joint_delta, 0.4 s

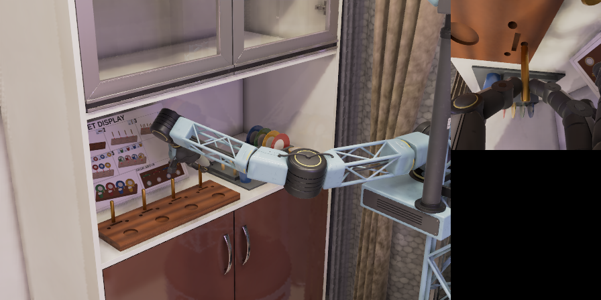R joints -80 91 -105 59 58 100 -1, 652 526 105, 22 -60 -76, 96 27 7, 5, tips 0 -16 175, 30 98 175, 0 13 177, -30 94 176. Torso joints 467. Camera -949 1700 970, 72 -58 -37, -63 -77 -1

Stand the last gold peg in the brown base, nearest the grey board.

R497506506505503492505495t500518491i500500500m500470484r500500500
